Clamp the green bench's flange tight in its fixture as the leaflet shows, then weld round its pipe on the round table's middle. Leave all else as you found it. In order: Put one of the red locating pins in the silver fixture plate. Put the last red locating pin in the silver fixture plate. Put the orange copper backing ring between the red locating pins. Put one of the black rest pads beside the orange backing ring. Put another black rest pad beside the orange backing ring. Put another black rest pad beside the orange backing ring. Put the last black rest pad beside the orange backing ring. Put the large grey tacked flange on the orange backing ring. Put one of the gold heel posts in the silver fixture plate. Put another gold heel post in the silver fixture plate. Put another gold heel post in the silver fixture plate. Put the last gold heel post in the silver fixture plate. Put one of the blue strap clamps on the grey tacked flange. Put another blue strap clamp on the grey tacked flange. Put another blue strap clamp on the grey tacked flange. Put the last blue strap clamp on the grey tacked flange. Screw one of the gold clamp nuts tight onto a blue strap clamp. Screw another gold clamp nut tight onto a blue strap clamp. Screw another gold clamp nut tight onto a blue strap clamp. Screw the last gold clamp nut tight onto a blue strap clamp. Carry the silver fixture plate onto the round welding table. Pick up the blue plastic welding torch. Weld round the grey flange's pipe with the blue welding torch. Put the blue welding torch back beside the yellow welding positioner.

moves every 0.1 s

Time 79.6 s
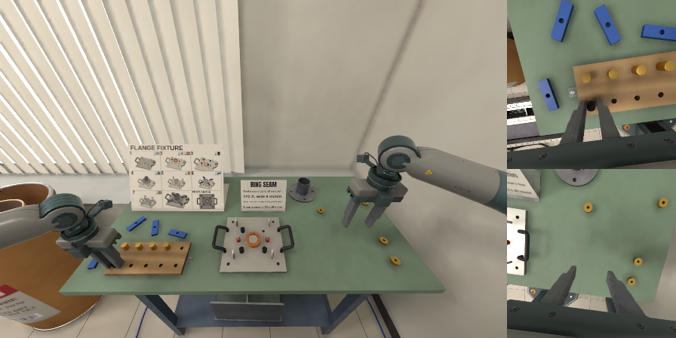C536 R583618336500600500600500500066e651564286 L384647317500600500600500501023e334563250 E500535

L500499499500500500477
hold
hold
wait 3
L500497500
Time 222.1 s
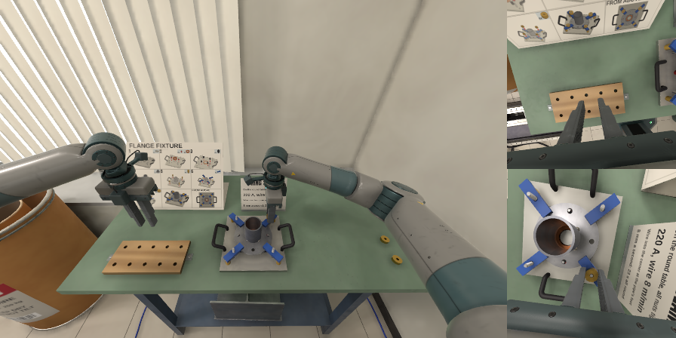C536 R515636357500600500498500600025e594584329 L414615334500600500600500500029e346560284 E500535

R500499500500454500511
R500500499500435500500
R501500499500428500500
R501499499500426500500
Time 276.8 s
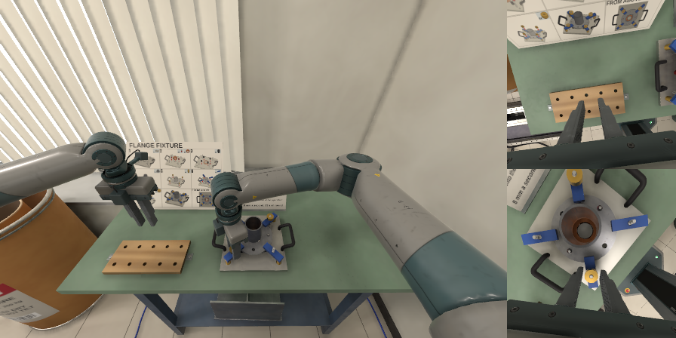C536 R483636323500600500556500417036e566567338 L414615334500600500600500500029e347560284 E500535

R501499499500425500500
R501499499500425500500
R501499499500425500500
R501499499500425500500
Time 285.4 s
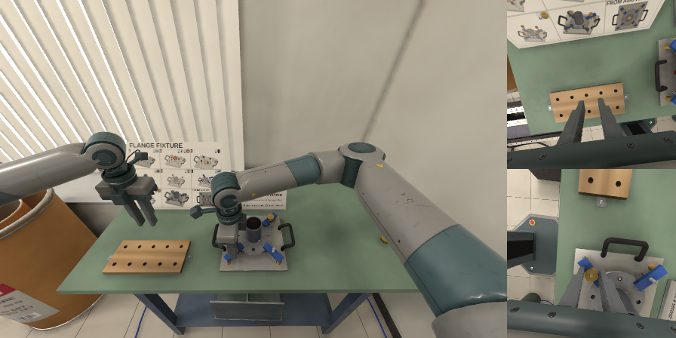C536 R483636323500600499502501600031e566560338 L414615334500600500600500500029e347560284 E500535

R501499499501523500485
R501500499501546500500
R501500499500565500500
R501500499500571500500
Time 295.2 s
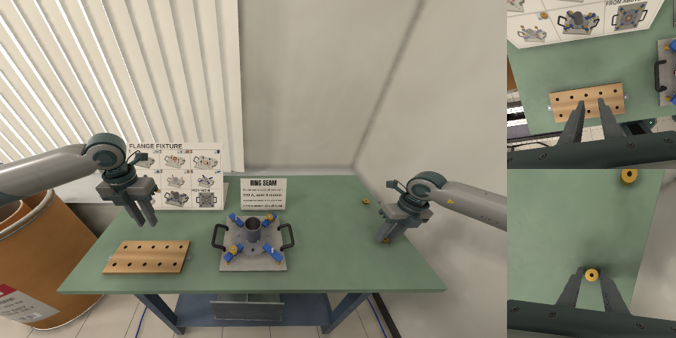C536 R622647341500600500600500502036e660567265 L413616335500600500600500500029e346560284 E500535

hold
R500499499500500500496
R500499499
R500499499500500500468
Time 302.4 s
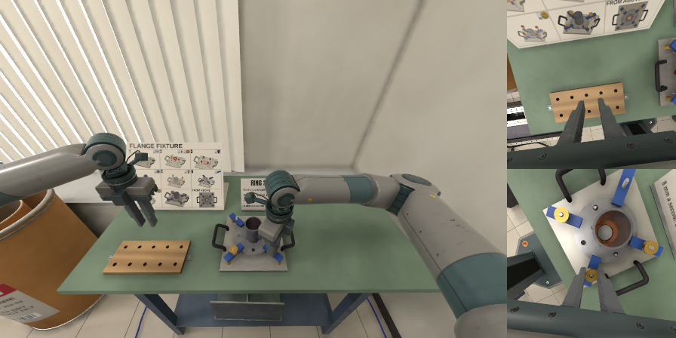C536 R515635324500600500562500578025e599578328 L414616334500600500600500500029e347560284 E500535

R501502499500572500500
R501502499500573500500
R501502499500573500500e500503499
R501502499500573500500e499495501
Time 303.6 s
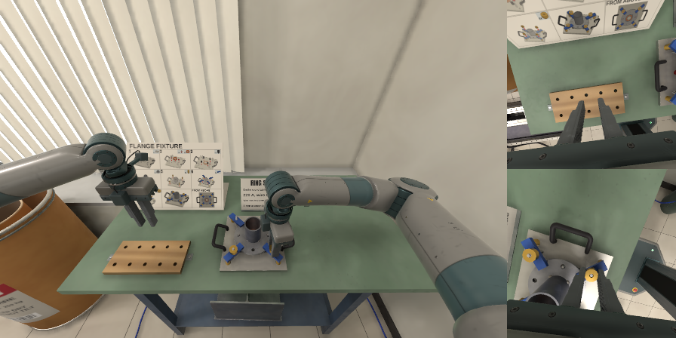C536 R515635324500600500508500400025e599581328 L414616335500600500600500500029e346560284 E500535

R500502499500573500500e500501500
R500502499500573500500e502495501
R500502499500573500500
R500502499500573500500
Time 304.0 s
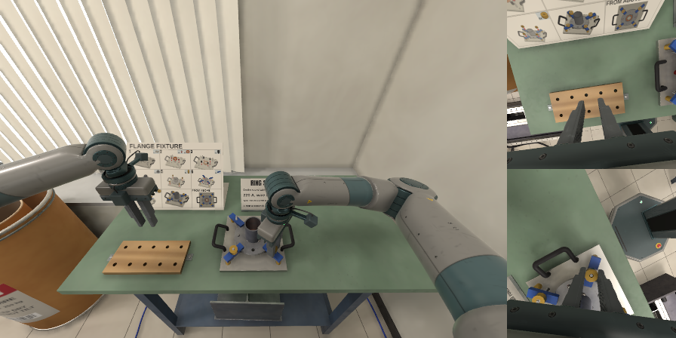C536 R515635324500600500434500425025e599581328 L414616335500600500600500500029e346560284 E500535

R500502500500573500500
R500502500500573500500e500501500
R500502500500573500500e503495501
R501502500500573500500
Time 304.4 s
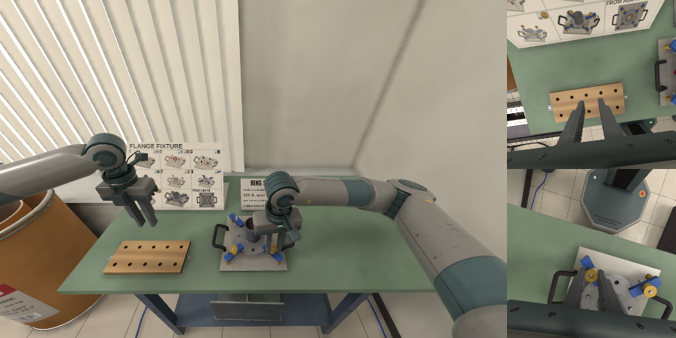C536 R515636324500600500400500495025e599581328 L414616335500600500600500500029e346560284 E500535

R501502500500573500500
R501502500500573500500e500509498
R501502500500573500500
R501502500500569500500
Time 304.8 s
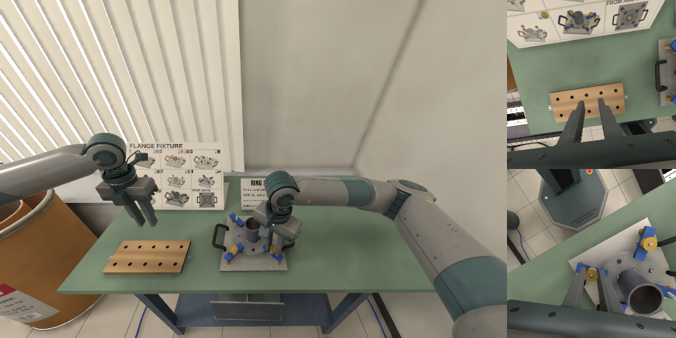C536 R515635324500600500427500568025e599582328 L414616335500600500600500500029e347560284 E500535

R501502500500551500500
hold
R501502499500512500500
hold
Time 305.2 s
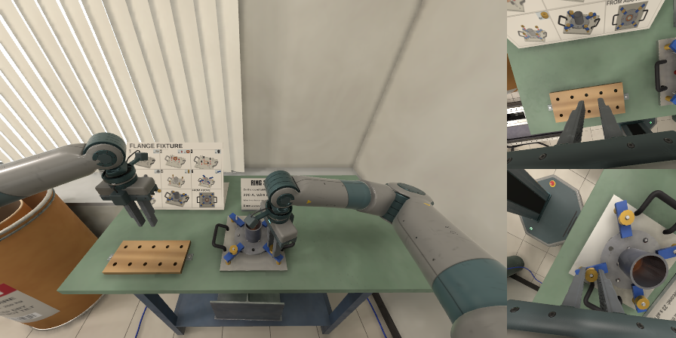C536 R515635324500600500462500593025e598585327 L414616335500600500600500500029e347560284 E500535

hold
hold
hold
R501499499
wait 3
R501501499500477500514e503481504
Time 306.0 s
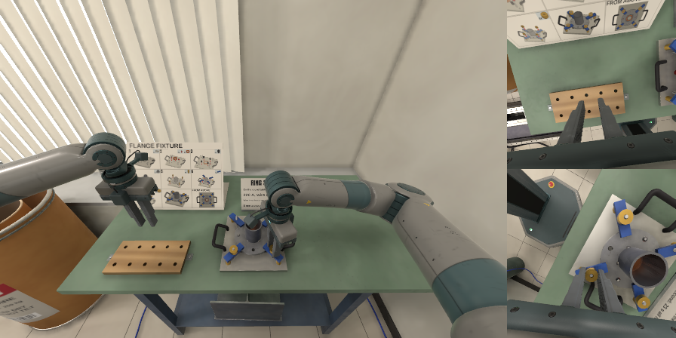C536 R515635324500600500463500593025e598585327 L414616334500600500600500500029e347560284 E500535

R501502499500454500511
R501501500500435500500
R501500499500428500500e503483503
R501499499500427501500
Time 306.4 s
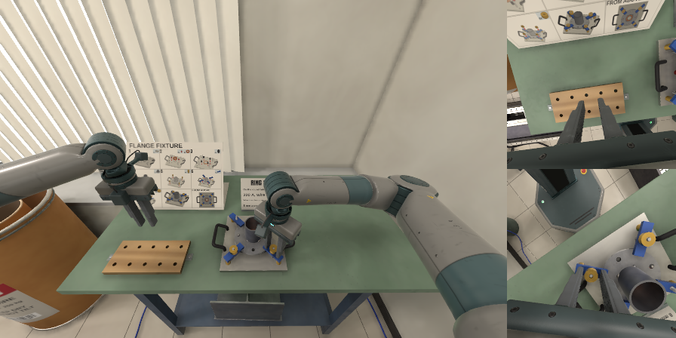C536 R515636324501600500419501558036e599578328 L414615334500600500600500500029e347560284 E500535

R501499499500426501500
R501500499500426501500
R501500499500425500500
R501500499500425500500
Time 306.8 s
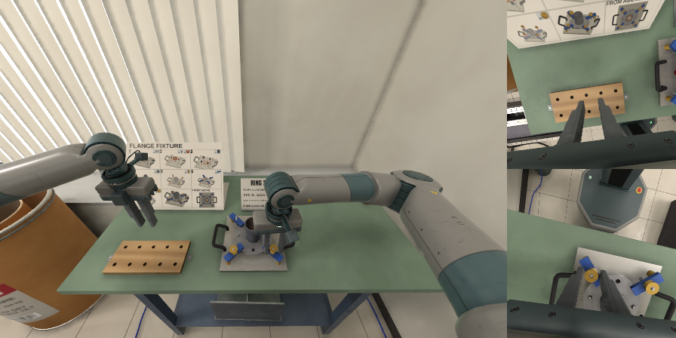C536 R515636324500600500402500481036e600575329 L414616334500600500600500500029e347560284 E500535

R501499499500425500500e501488502
R501499499500425500500
R501499499500425501500
R501499499500425501500
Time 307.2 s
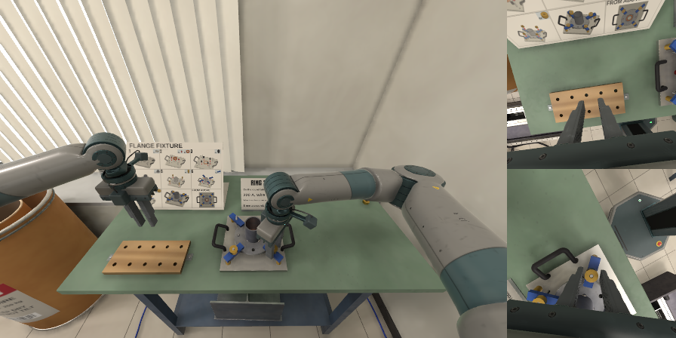C536 R515636324500600500448500415036e600571330 L414616334500600500600500500029e347560284 E500535

R501499499500425500500
R501499499500425500500
R500499499500426500500e500488502
R500499499500426500500
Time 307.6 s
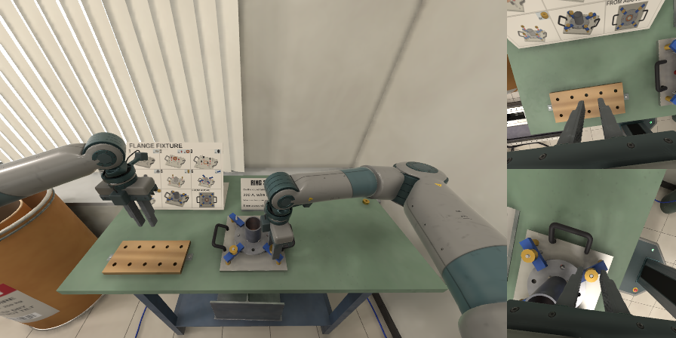C536 R515636324500600500527500404036e600569330 L414615334500600500600500500029e347560284 E500535

R501499499500426500500
R501499499500425500500
R501499499500425500500
R501500499500425500500
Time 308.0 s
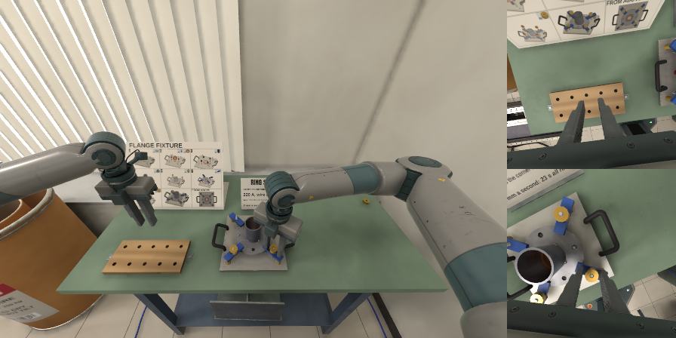C536 R515635324500600500589500454036e600565330 L414615334500600500600500500029e347560284 E500535

R501500499500425500500e500493500
R501499499500425500500
R501499499500425500500
R501500499500425500500
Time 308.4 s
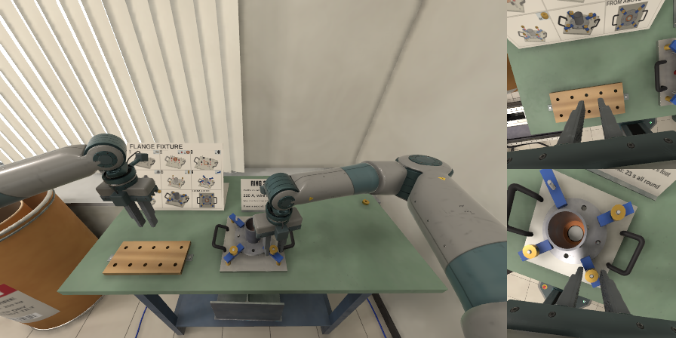C536 R515637324500600500594500534036e600564330 L414616334500600500600500500029e347560284 E500535

R501500499500425500495
R501499499500426500500
R501499499500429500500e499492501
R501499499500448500500
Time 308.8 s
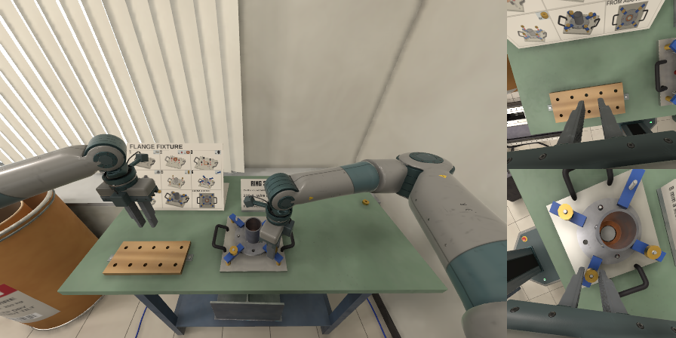C536 R515637324500600500540500592031e600562330 L414617334500600500600500500029e347560284 E500535

hold
hold
hold
hold
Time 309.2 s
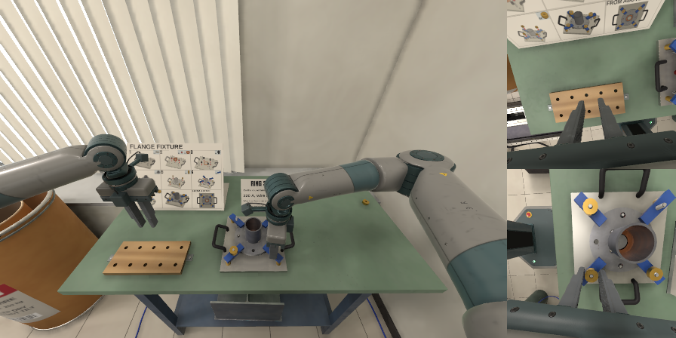C536 R515637324500600499515501599031e600561331 L414617334500600500600500500029e347560284 E500535

hold
R501499499500523500485
R501499499500545500500
R501499499500564500500e499504500
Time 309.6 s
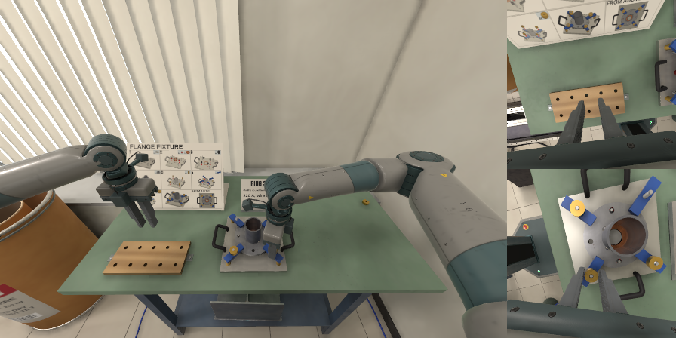C536 R515637324500600500541500591031e600562330 L414617334500600500600500500029e347560284 E500535

R501500499500571500500
R501500499500573500500
R501499499500574500500
R501499499500575500500
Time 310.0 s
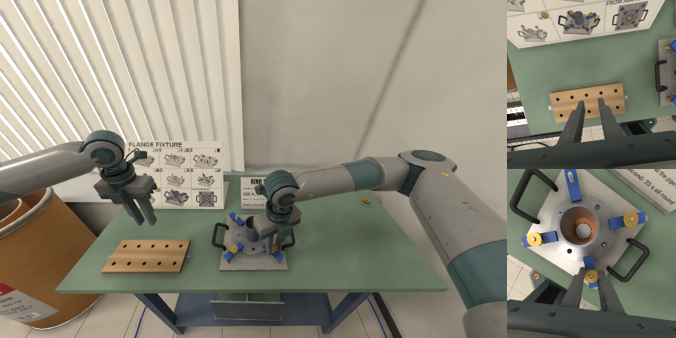C536 R515635324500600500594500534027e600561330 L414614334500600500600500500029e347559284 E500535

R501499499500575500500
R501499499500575500500
R501499499500574500500
R501499499500574500500
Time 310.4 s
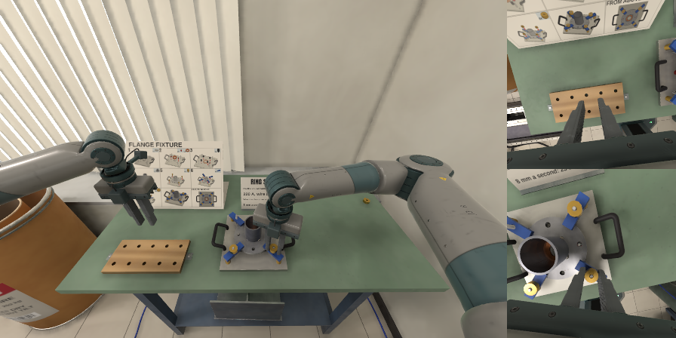C536 R515635324500600500589500454027e600564330 L414614334500600500600500500029e347559284 E500535

R501499499500574500500
R500499499500575500500e499506499
R500499499500575500500
R500499499500575500500
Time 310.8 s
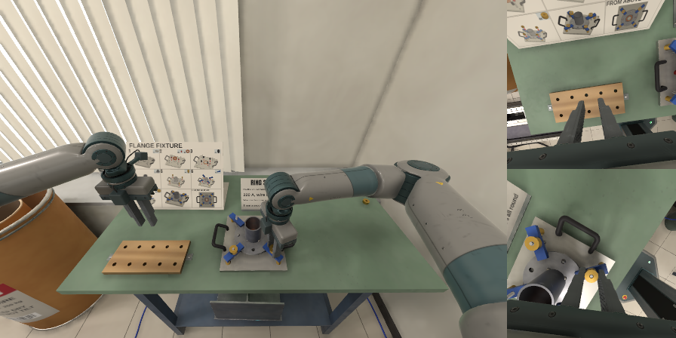C536 R515636324500600500527500404027e600568330 L414615335500600500600500500029e346560284 E500535

R500499499500575500500
R500499499500574500500
R500499499500574500500e500509499
R500499499500574500500
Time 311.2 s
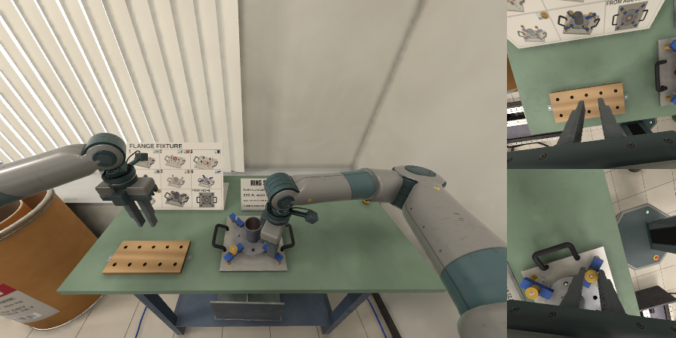C536 R515636324500600500448500414027e600572329 L414616334500600500600500500029e346560284 E500535

R500499499500575500500
R500499499500575500500
R500499500500575500500
R501499500500574500500e501510498
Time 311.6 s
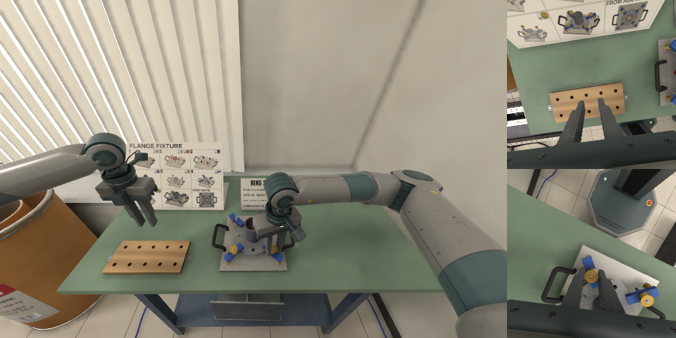C536 R515636324500600500402500479027e599575329 L414616334500600500600500500029e346560284 E500535

R501499500500574500500
R501499500500574500500
R501499500500575500500
R501499500500575500500e499509498
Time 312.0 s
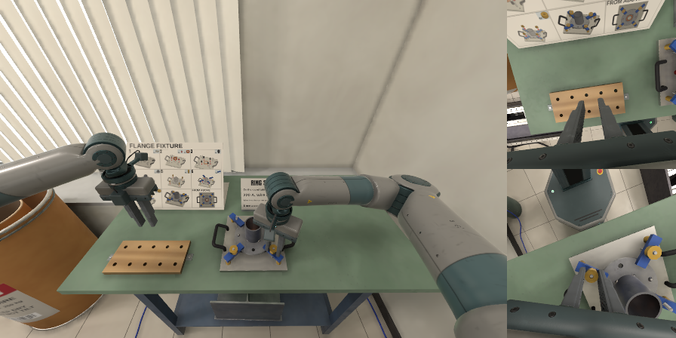C536 R515636324500600500418500557027e600578328 L414616334500600500600500500029e347560284 E500535

R501499500501571500500
R501499500500552500500
hold
R501499499500512500500
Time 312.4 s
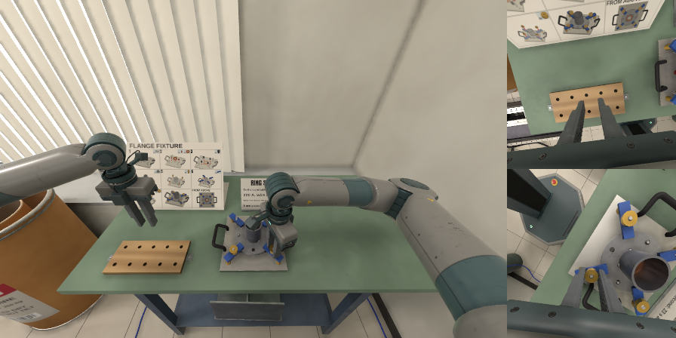C536 R515636324500600500460500591027e599581328 L414616334500600500600500500029e347560284 E500535

hold
hold
hold
hold
R501499499500477500514
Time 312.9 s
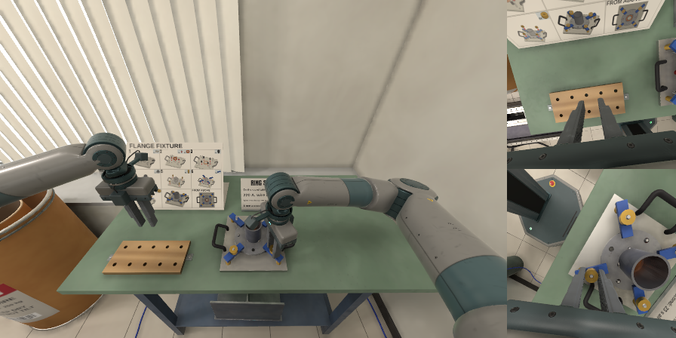C536 R515636324500600500461500592027e599581328 L414616334500600500600500500029e347560284 E500535

R501499499500454500509
R501499499500435500500
R501499500501428500500
R501499500501426500500e500486503
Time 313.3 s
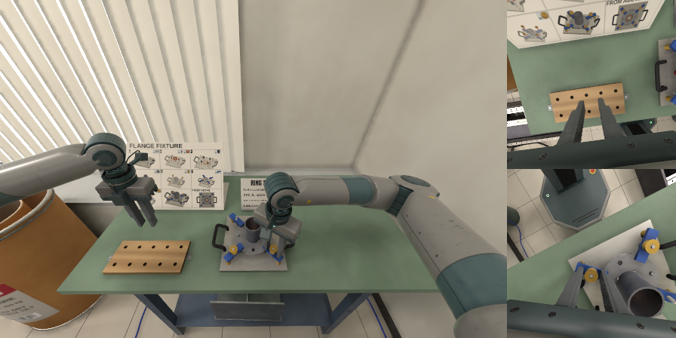C536 R515636324500600500412500548036e599579328 L414616334500600500600500500029e347560284 E500535

R501499499500425500500
R501499499500425500500
R501499498500425500500
R501499499500426501500
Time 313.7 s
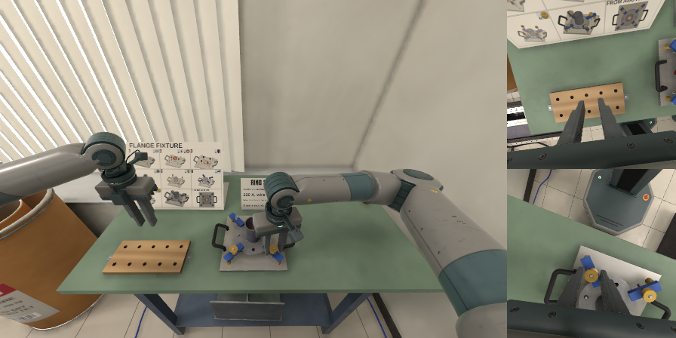C536 R515636324500600500405500468036e600574329 L414615334500600500600500500029e347560284 E500535

R501499499500426500500
R501499499500425500500e502490501
R501499499500425500500
R500499499500425500500
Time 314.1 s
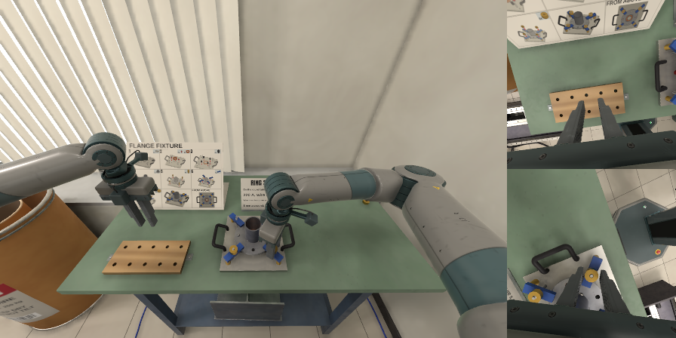C536 R515636324500600500459500409036e600572329 L414616334500600500600500500029e347560284 E500535

R501499499500425500500
R501499499500425500500e501490501
R501499499500425500500
R501499499500426500500
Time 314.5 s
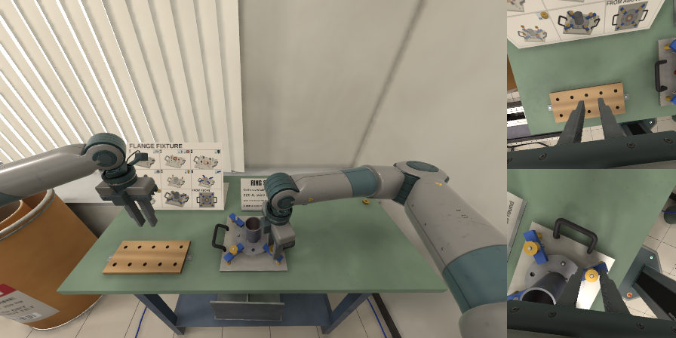C536 R515636324500600501539500408036e600569330 L414616334500600500600500500029e347560284 E500535

R501500499499426500500
R501499499499426500500
R501499499500425500500e500490501
R501499499500425500500
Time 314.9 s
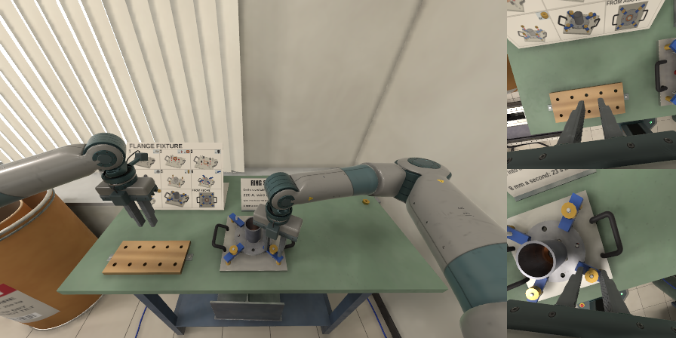C536 R515636324500600500594500465036e600566330 L414616334500600500600500500029e347560284 E500535

R501499499500425500500
R500499499500425500500
R501499499500425500500
R501499499500425500500
